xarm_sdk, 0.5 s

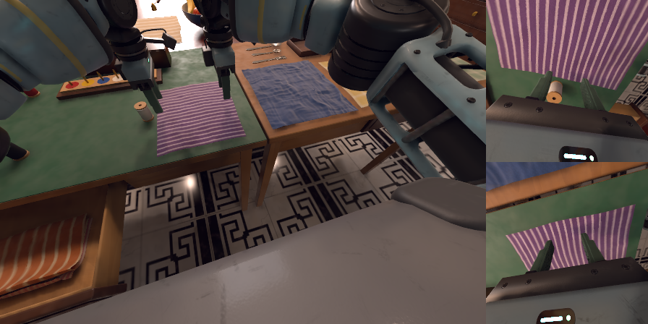R 679 -101 844, 0 1 -100, -100 1 0, 53. L 678 96 843, 0 1 -100, -100 0 0, 55. Base. Camera 226 -20 1139, 52 -16 -84, -30 -96 0
right.set_servo_cartesian([679.5, -100.6, 843.8, -179.9, 0.4, -90.6])
right.set_gripper_position(412)
left.set_servo_cartesian([677.7, 96.0, 842.7, 179.7, 0.3, -90.2])
left.set_gripper_position(422)
base.move(0.0, 0.0, 0.0)

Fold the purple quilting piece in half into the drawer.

right.set_servo_cartesian([680.4, -101.6, 803.5, -179.9, 0.4, -90.6])
left.set_servo_cartesian([679.0, 95.8, 802.7, 179.8, 0.3, -90.2])
base.move(-0.1, 0.1, 0.0)
